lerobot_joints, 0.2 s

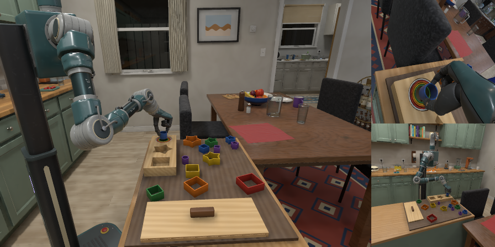R joints -13 29 -15 124 5 -68 30, 400 -172 93, 0 -1 -100, 100 -1 0, 20, tips 15 23 125, 16 71 125, 6 45 63, -10 42 56, -22 41 51. Torso joints 845. Base. Camera -205 -971 492, 65 68 -34, 72 -70 -2
{"j1.pos": -13.3, "j2.pos": 28.8, "j3.pos": -15.4, "j4.pos": 123.6, "j5.pos": 4.8, "j6.pos": -68.0, "j7.pos": 30.3, "grip.pos": 21, "thumb_x.pos": 14.7, "thumb_y.pos": 22.5, "thumb_z.pos": 124.5, "index_x.pos": 15.5, "index_y.pos": 70.6, "index_z.pos": 125.4, "middle_x.pos": 6.3, "middle_y.pos": 44.7, "middle_z.pos": 62.9, "ring_x.pos": -9.9, "ring_y.pos": 42.4, "ring_z.pos": 56.0, "little_x.pos": -21.5, "little_y.pos": 41.5, "little_z.pos": 51.2, "t1.pos": 844.5, "forward.pos": 0.0, "left.pos": 0.0, "turn_left.pos": 0.0}

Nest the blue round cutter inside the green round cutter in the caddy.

{"j1.pos": -13.1, "j2.pos": 28.4, "j3.pos": -15.7, "j4.pos": 123.3, "j5.pos": 4.5, "j6.pos": -68.0, "j7.pos": 30.4, "grip.pos": 5, "thumb_x.pos": 15.1, "thumb_y.pos": 34.1, "thumb_z.pos": 122.2, "index_x.pos": 16.2, "index_y.pos": 59.4, "index_z.pos": 123.4, "middle_x.pos": 6.3, "middle_y.pos": 44.7, "middle_z.pos": 62.8, "ring_x.pos": -10.5, "ring_y.pos": 42.0, "ring_z.pos": 56.4, "little_x.pos": -21.1, "little_y.pos": 41.5, "little_z.pos": 51.2, "t1.pos": 844.6, "forward.pos": 0.0, "left.pos": 0.0, "turn_left.pos": 0.0}
